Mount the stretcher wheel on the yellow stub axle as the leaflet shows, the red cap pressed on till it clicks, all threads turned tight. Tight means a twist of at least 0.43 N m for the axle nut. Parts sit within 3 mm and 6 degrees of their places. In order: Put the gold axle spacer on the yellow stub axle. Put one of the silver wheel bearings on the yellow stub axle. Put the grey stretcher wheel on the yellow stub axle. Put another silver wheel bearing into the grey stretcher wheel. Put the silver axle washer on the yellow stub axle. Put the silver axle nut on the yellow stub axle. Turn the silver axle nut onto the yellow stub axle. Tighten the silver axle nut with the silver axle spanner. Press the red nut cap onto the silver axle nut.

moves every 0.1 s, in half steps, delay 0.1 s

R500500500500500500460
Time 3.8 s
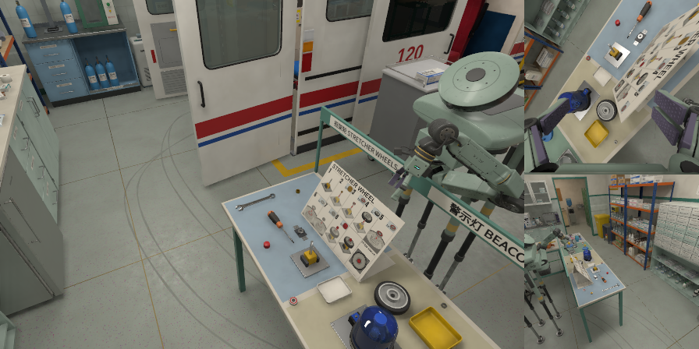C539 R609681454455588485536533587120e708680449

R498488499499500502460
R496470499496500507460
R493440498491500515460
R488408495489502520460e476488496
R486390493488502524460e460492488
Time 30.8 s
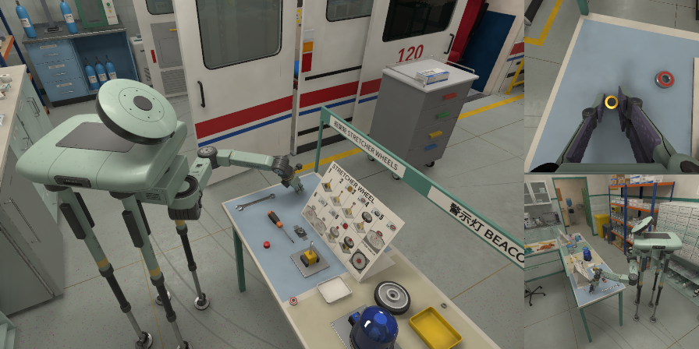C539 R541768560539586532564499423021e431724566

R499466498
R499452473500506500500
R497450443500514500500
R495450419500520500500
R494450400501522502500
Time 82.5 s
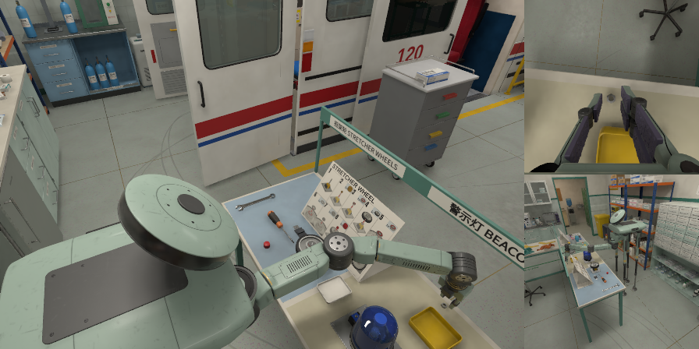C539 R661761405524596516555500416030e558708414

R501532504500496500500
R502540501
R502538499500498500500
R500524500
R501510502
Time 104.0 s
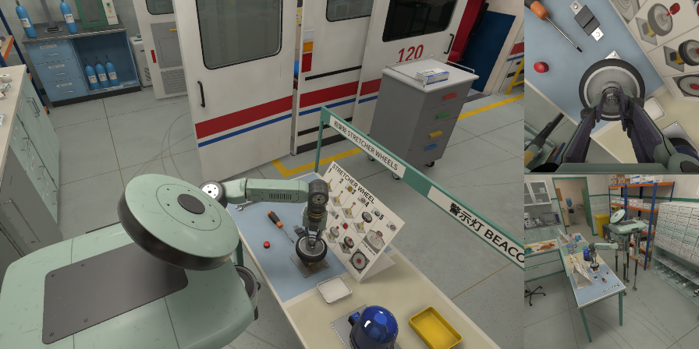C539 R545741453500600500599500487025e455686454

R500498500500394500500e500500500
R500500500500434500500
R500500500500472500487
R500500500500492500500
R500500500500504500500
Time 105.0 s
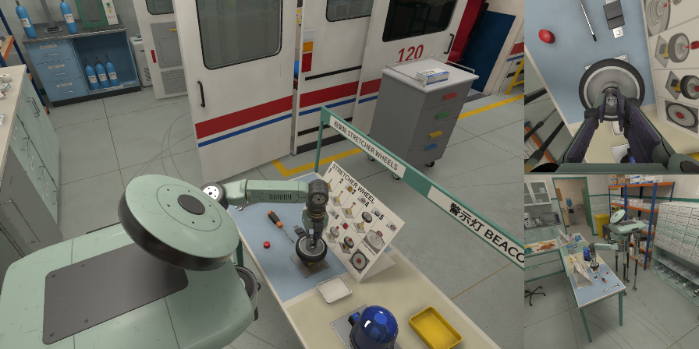C539 R545741453500600500600500508016e455690455

R500500500500610500500
R500500500500612500500e501506502
R500500500500612500500
R500500500500612500500e498496499
R500500500500612500500e498496499
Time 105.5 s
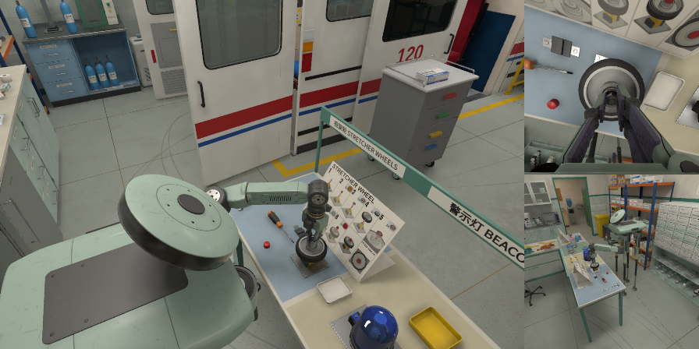C539 R545741453500600500561500421016e456695457

R500500500500612500500e500498500
R500500500500612500500e499494498
R500498500500612500500
R500498500500610500500e500500500
R500498500500614500500e500500500
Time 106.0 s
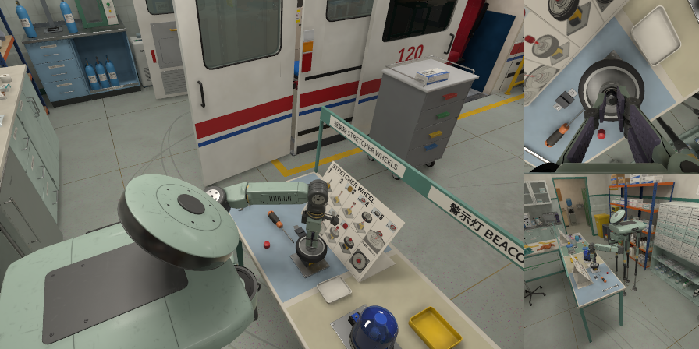C539 R545741453500600500466500406016e456695457

R500498500500614500500
R500498500500614500500e498496499
R500498500500612500500
R500498500500612500500e497488497
R500498500500614500500e499492498
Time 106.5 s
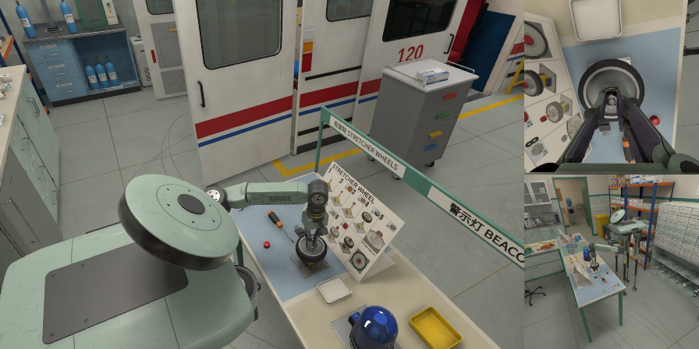C539 R545741453500600500402500478016e456696457

R500498500502612499500
R500498500500614500500e500500500
R500498500500612500500e499496498
R500498500500614500500
R500498500500610500500
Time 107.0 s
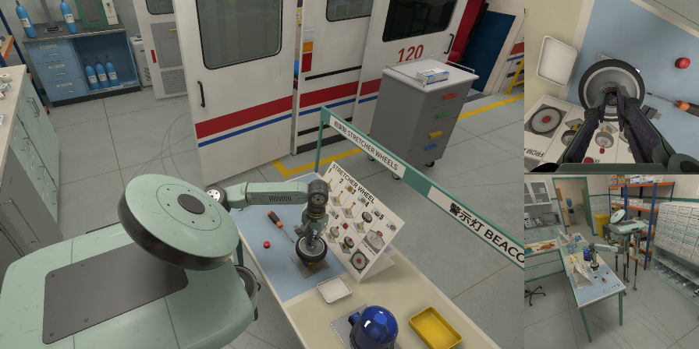C539 R545741453500600500430500572016e456695457

R500498500500604500500
R500498500500566500500
R500498500500526500500
hold
hold
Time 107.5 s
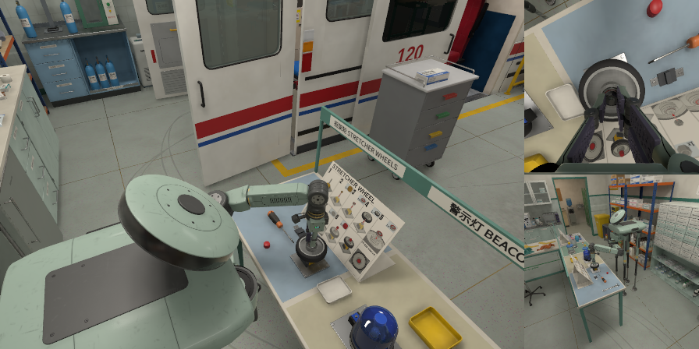C539 R545741453500600500493500600016e458701459

R500498500500498500510
R500498500500490500508
R500498500500454500500
R500500500500416500500
R500500500500398500500e491464490
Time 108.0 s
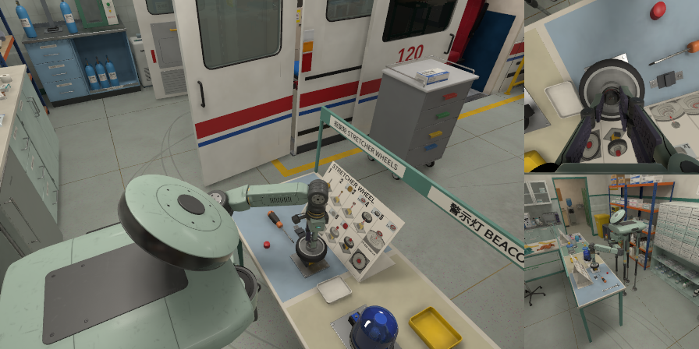C539 R545741453500600500480500598025e457700459

R500500500500392500500
R500500500500392500500
R500500500500390500500
R500500500500392500500
R500500500499392498500
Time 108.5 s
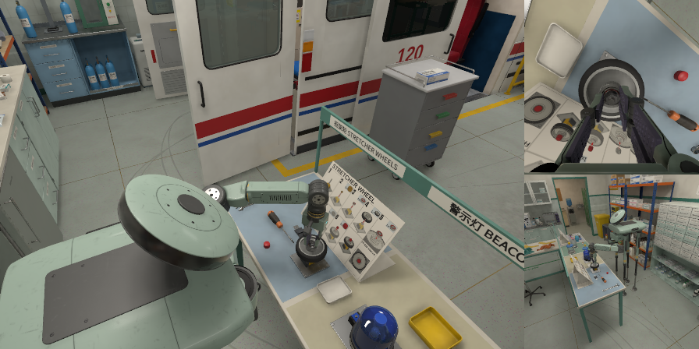C539 R545741453500600500409500541025e456691456

R500500500499392498500
R498500501500392500500e497486495
R500500500500392500500e498496499
R500500500500392500500e501510504
R500500500500392500500
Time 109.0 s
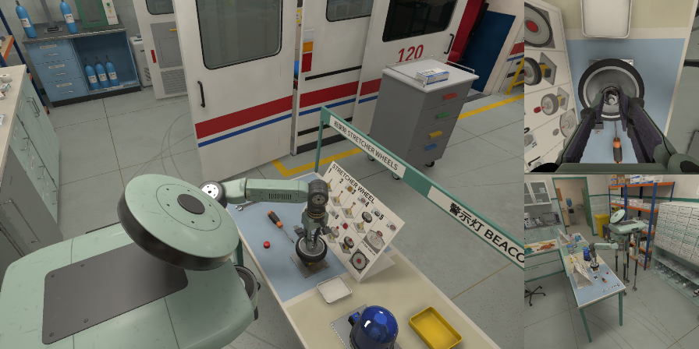C539 R545741453500600500415500447025e455685454

R500500500500394500500e501504502
R500498500500392500500e500500500
R500500500500398500500e500500500
R500500500500432500500e501506502
R499500498500472500484e500520508
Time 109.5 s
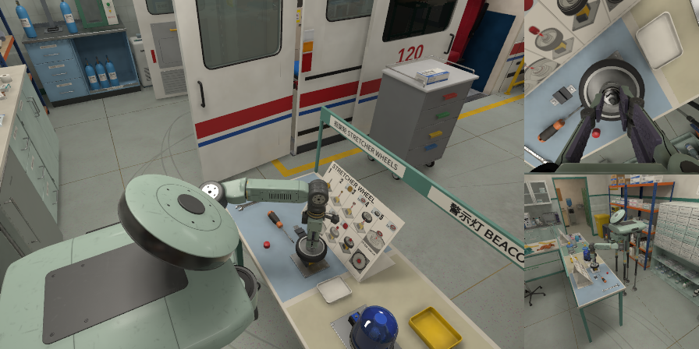C539 R545741453500600500494500400025e455685453

R500500500500492500500
R500500500500504500500
R500500500500540500500
R500500500500578500500
R500500500500598500500
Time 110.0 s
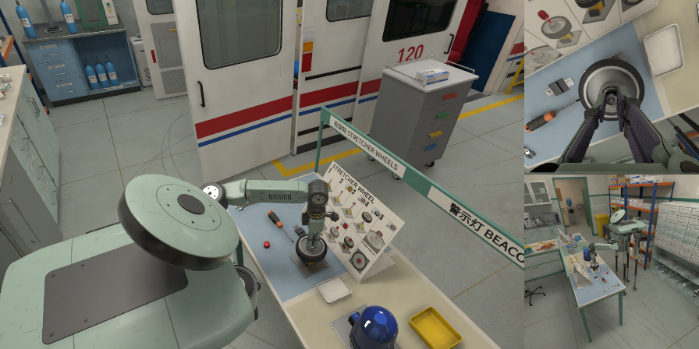C539 R545741453500600500496500400017e455689455

R500500500500602500500
R500500500500600500500e504524507
R500500500500602500500e500500500
R500500500500602500500
R500500500500602500500e505508503
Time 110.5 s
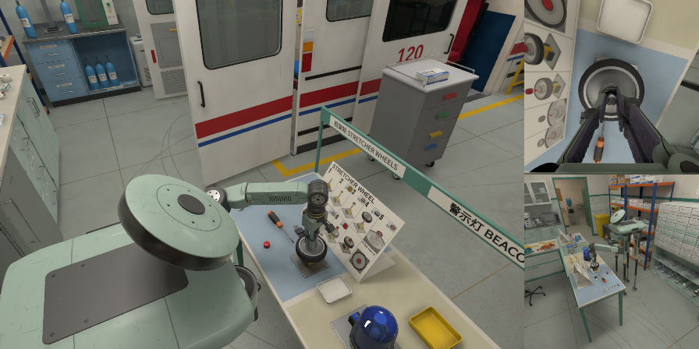C539 R545741453500600500419500441016e456695457

R500500500500602500500e499494498
R500500500500602500500
R500500500500602500500e498496499
R500500500500602500500e501492498
R500500500500600500500
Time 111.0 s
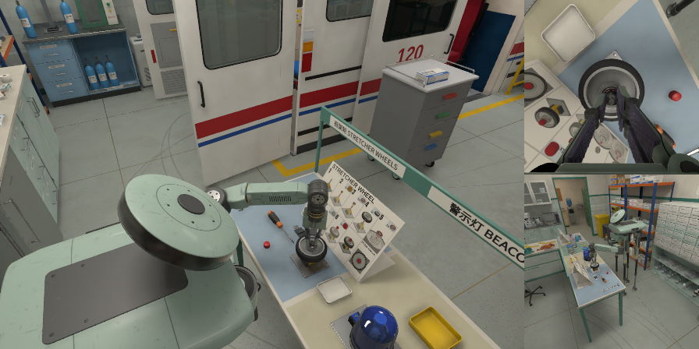C539 R545741453500600500404500529016e456696457

R500500500500604500500e500500500
R500500500500602500500e499494498
R500498500500600500500
R500498500500584500500
R500498500500562500500
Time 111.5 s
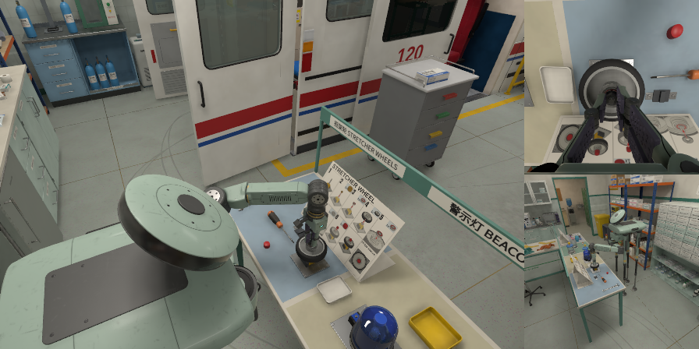C539 R545741453500600500464500593016e456696457

R500498500502534499500
R500498500502514499513
hold
hold
hold
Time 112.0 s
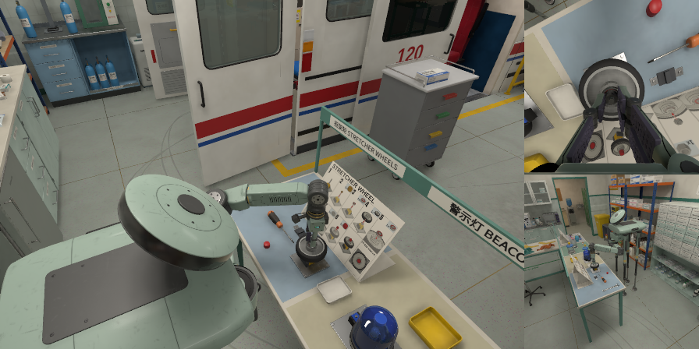C539 R545741453500600500493500600022e457699458

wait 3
R500502500
hold
R500502500
hold
hold
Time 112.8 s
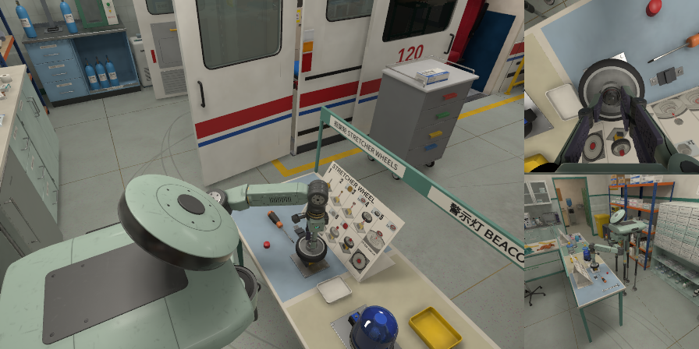C539 R545741453500600500493500600029e457699458

hold
R498484501500498500500
R496470501500490500500
R485468504500464500500
R472478510500438500500e469470483
R460490515500424500500e457470478
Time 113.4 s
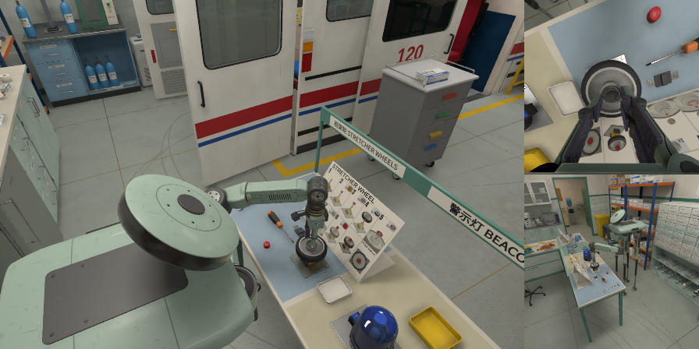C539 R544737454500600500482500598029e456696457

R455500516498420501504e451478478
R455508518498422501500e453484477
R456510522500420500500e452484475
R457512524500422500500e456484474
R459512523500422500500
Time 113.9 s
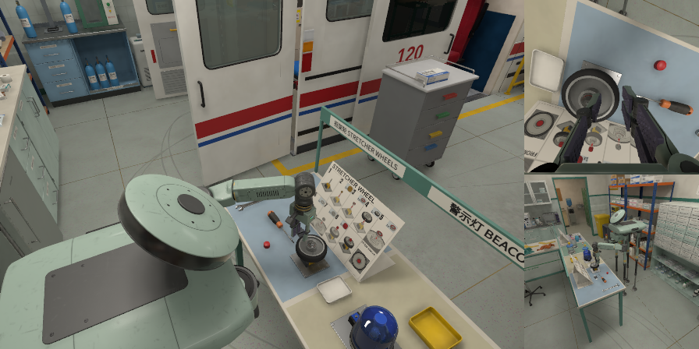C539 R533737458500600500423500564033e444690451

R459512525500420500500
R459510525500420500500
R460510527500420500500
R460512529500420500500
R463512531500422500500
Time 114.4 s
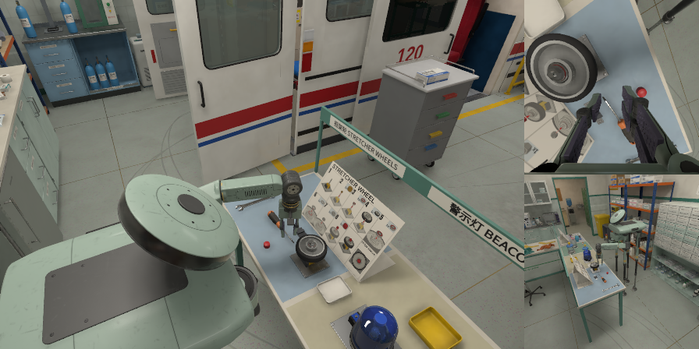C539 R522740465500600500400500497033e434686445

R465510530500422500500e477512490
R463510531500422500500e479514491
R465510532500422500500
R466508534501422502500
R466508536501420502500e485502490
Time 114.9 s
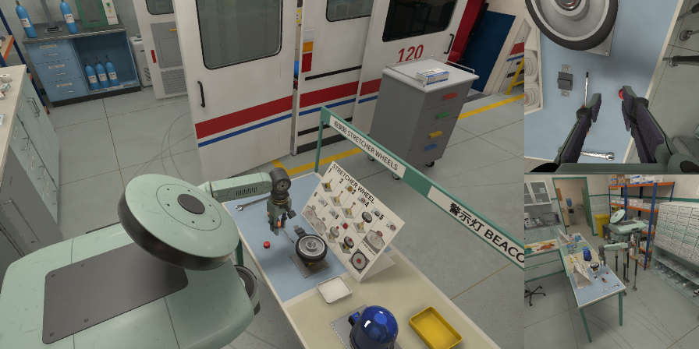C539 R513743473500600500426500433033e428686441

R466508536500420500500e484518496
R467508538502420499500e486510493
R468506537502422499500e494492491
R470506537500422500500
R471506539500420500500e497498497
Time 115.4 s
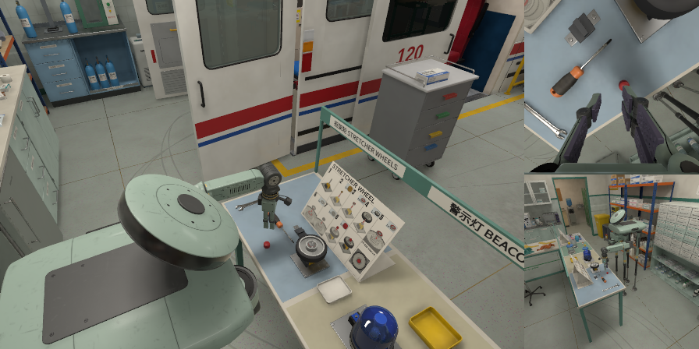C539 R504744482500600500488500401033e425687438

R471506541500420500500e495518503
R471506541500420500500e497516505
R474506542501420502500
R474504542501420502500
R476504544502422499500
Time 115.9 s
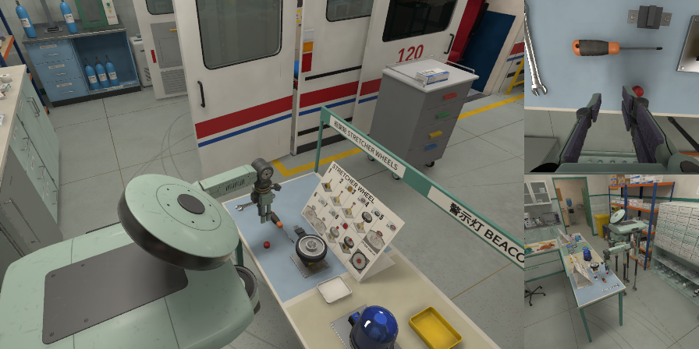C539 R497746493500600499557499418033e425688439

R476504544502422499500
R476504544500422500500e509508510
R479504545500420500500e508522516
R479504545500418500500e510516514
R481504544501422502500
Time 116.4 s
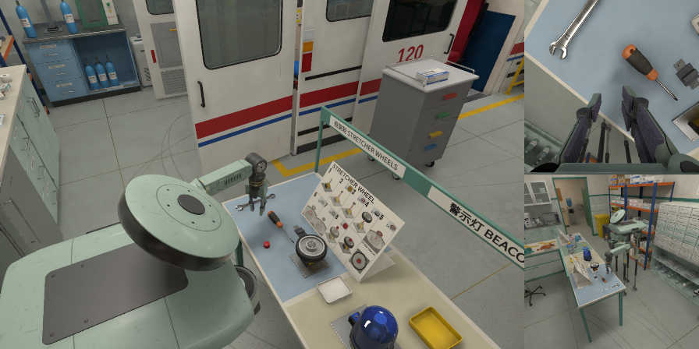C539 R491747504501600499597499475033e427689441

R483504544502422501500
R483506546502420501500
R483506546500422500500
R486506547500422500500
R486508547502420499500
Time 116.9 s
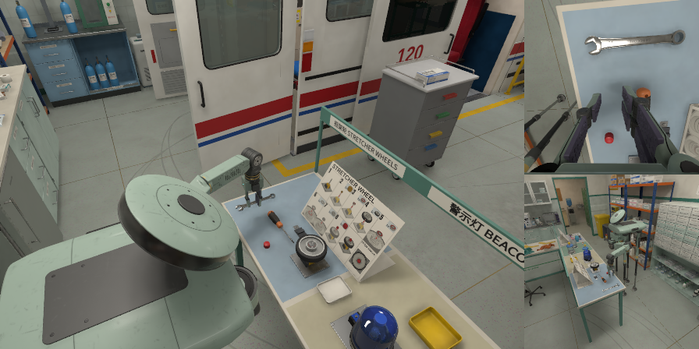C539 R486748516500600499590500544033e432688444

R487510545502422501500
R487512545501422502500
R488516547500422500500
R489520544502420499500
R490524540502422499500
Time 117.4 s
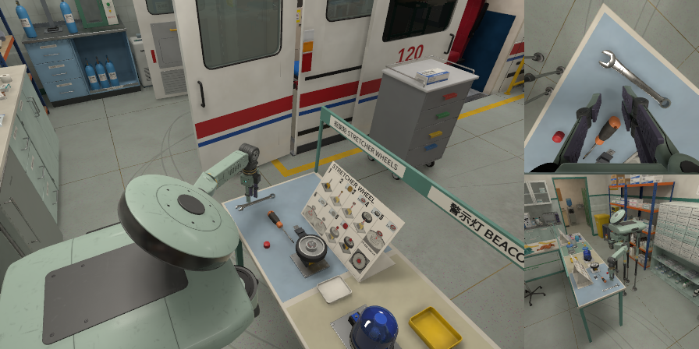C539 R482751528500600499538501593033e440690449

R489528538501420502500
R492534533500422500500
R494538524502426499500
R493532514502442501500
R496522507501462502500
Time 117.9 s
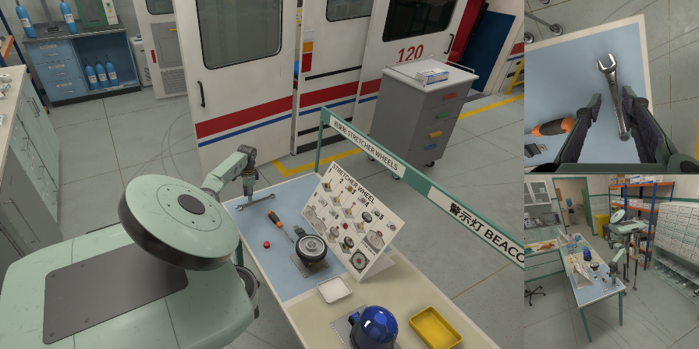C539 R480759537501600500469501595033e446694454

R499512504500480500500
hold
hold
hold
R499516496500504500500
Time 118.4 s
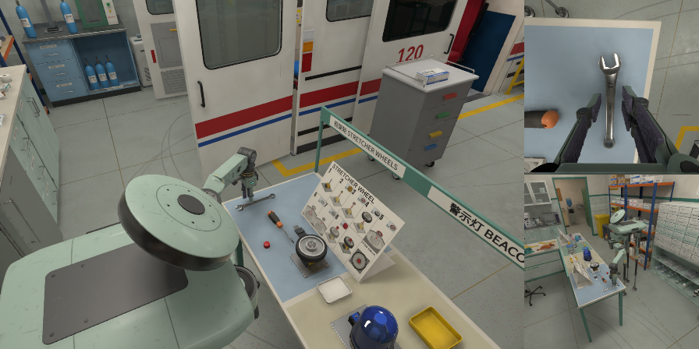C539 R480762538500600500453500588033e447696454

R500532494500506500500
R500540494
R499534498500502500500
R499524498
R500512500
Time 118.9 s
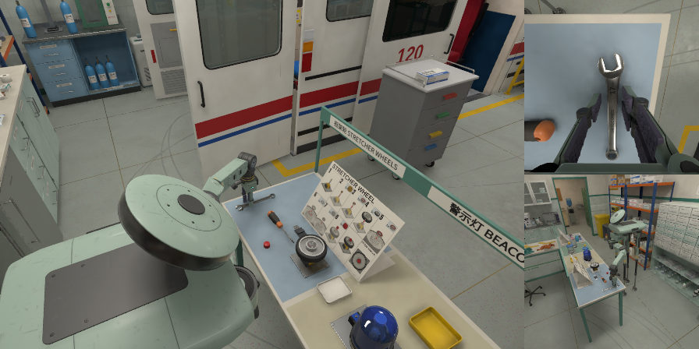C539 R480769537500600500455500589033e446698454

hold
hold
R502504499500500500467
hold
hold
R501504502
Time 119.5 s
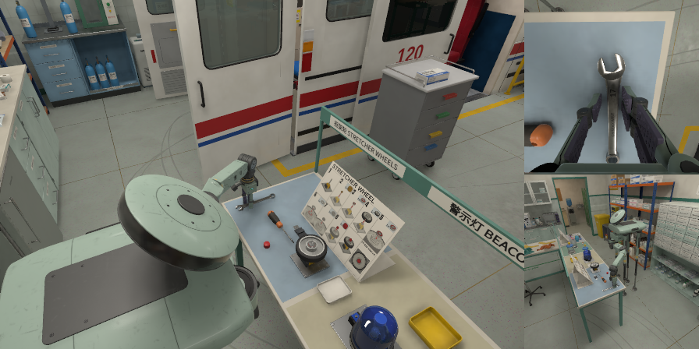C539 R480770537500600500455500589030e445699454

hold
hold
hold
hold
hold
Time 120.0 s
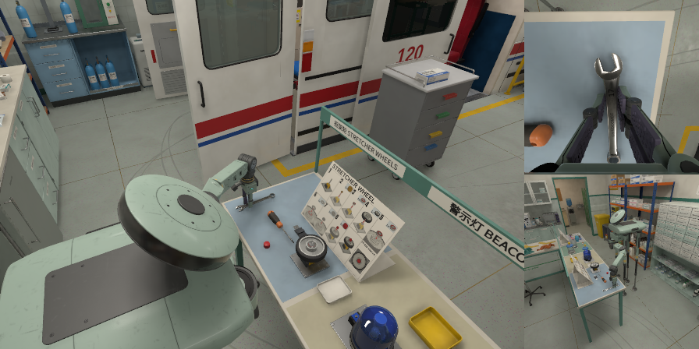C539 R480770537500600500455500589019e446699454

hold
R500484500
R503464497500502500500
R521444486500514500500
R541440468500526500500
R561444451500534500500
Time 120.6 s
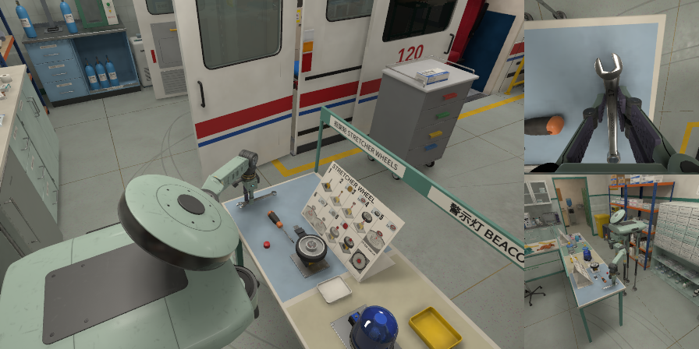C539 R482763535500600500461500592019e445695454

R569454440500538500500
R573458431500540500500
R570462428498538499500e484486488
R569462424498540499500e483498492
R567464424498540499500e488500495
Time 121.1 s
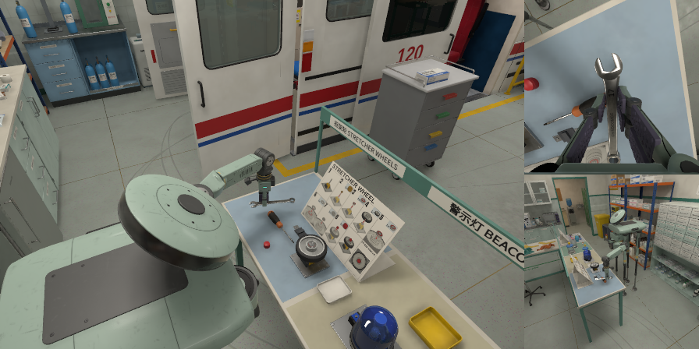C539 R500751518500600500494500600019e443686449

R566464422500538500500e491506498
R566464420500538500500e496504499
R560466420498538499500
R561466418498540499500
R559466416498540501500
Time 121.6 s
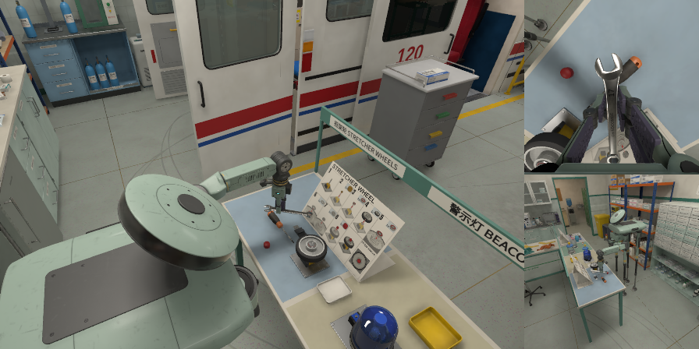C539 R517742498500600501530500596019e441685448

R560468414498540501500e513510511
R558468414498540499500e517518516
R556472415498538499500e520506511
R556472413498538501500e527490507
R555474409500538500500
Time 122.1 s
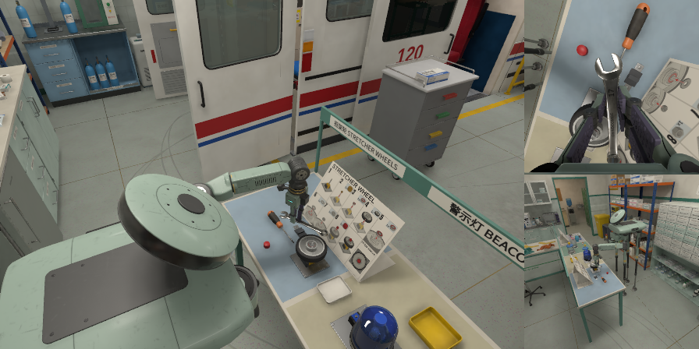C539 R531734475500600500561500579019e445685450

R555476409500538500500
R554480407498540499500
R552488406498540499500
R552496406498540499500
R547514411500538500500
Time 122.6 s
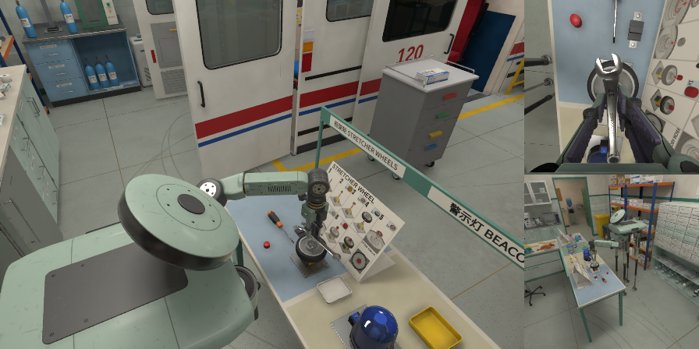C539 R545729451500600500585500553019e455681452

R541532421500536500500e550516518
R530540442498530501500
R517536471498520499500
R508522490
R501508498
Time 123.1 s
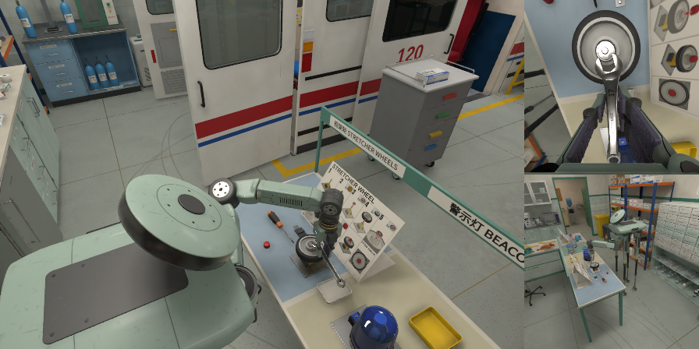C539 R553737436500600500596500529019e465684455

hold
hold
R498506501
R498514501
R498518501
R499516502
